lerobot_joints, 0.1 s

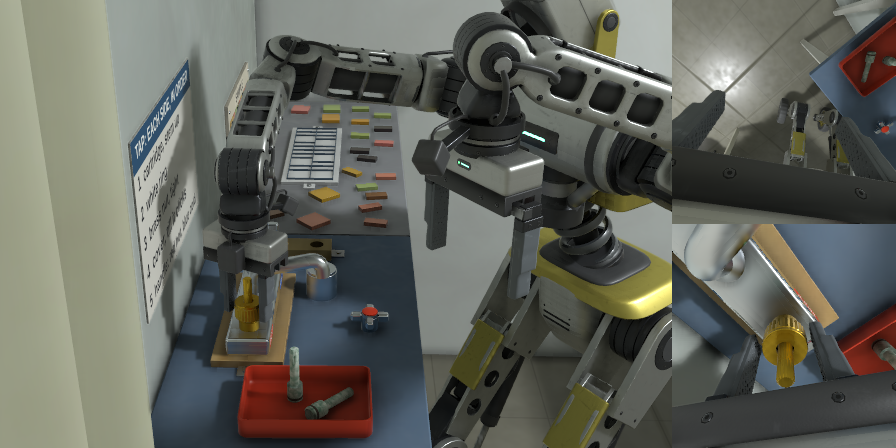R joints 103 21 -112 76 -74 76 22, 524 -111 75, 0 0 -100, -47 88 0, 49. L joints 127 43 -104 73 113 -109 30, 477 293 316, 0 0 -100, 0 -100 0, 110. Torso joints 335. Base. Camera 1023 858 728, -50 -75 -43, -83 56 0
{"right_j1.pos": 103.0, "right_j2.pos": 21.5, "right_j3.pos": -112.4, "right_j4.pos": 75.8, "right_j5.pos": -73.7, "right_j6.pos": 76.4, "right_j7.pos": 22.0, "right_grip.pos": 45, "left_j1.pos": 127.4, "left_j2.pos": 43.4, "left_j3.pos": -104.3, "left_j4.pos": 73.4, "left_j5.pos": 112.6, "left_j6.pos": -109.0, "left_j7.pos": 30.3, "left_grip.pos": 100, "t1.pos": 335.1, "forward.pos": 0.0, "left.pos": 0.0, "turn_left.pos": 0.0}

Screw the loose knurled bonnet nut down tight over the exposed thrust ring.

{"right_j1.pos": 101.5, "right_j2.pos": 22.0, "right_j3.pos": -109.8, "right_j4.pos": 75.9, "right_j5.pos": -75.7, "right_j6.pos": 77.9, "right_j7.pos": -5.1, "right_grip.pos": 45, "left_j1.pos": 127.4, "left_j2.pos": 43.4, "left_j3.pos": -104.3, "left_j4.pos": 73.4, "left_j5.pos": 112.6, "left_j6.pos": -109.0, "left_j7.pos": 30.3, "left_grip.pos": 100, "t1.pos": 335.1, "forward.pos": -0.2, "left.pos": 0.0, "turn_left.pos": 0.0}
